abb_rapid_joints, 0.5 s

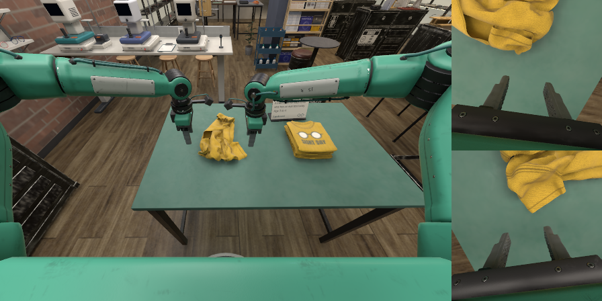R joints 108 27 -114 99 -76 73 -24, 586 -98 136, 0 0 -100, 100 0 0, 55. L joints 110 32 -115 100 105 -74 -25, 590 146 145, -1 0 -100, -100 -6 1, 56. Torso joints 588. Base. Head 0 49. Camera 135 0 576, 66 0 -75, 0 -100 0
T_ROB_R: MoveAbsJ [107.8,26.9,-114.0,98.5,-76.0,72.7,-23.9], vmax, fine, tool0;
T_ROB_R: g_MoveTo 54.7;
T_ROB_L: MoveAbsJ [109.7,32.5,-115.4,99.8,104.6,-73.7,-24.8], vmax, fine, tool0;
T_ROB_L: g_MoveTo 56.2;
Set_torso [588.2];
Set_base [0.0,0.0,0.0];
Set_head [0.0,48.6];

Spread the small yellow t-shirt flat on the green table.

T_ROB_R: MoveAbsJ [107.2,26.1,-114.0,97.7,-76.4,72.2,-23.8], vmax, fine, tool0;
T_ROB_L: MoveAbsJ [108.6,30.6,-114.8,98.6,103.9,-73.3,-26.6], vmax, fine, tool0;
